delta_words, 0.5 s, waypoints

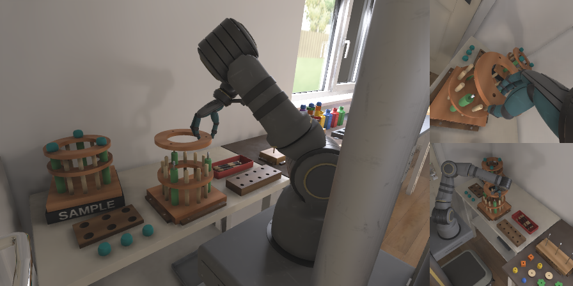R -24 234 711, -4 100 0, -96 -3 -28, 29, tips 14 17 104, 20 60 106, 6 58 105. Base. Camera 442, 1 34 94, 100 -3 0

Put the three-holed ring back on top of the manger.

R right 7 down 11 near 21 ccw 1 close 15t503524493i499487497m499488496 B500500500
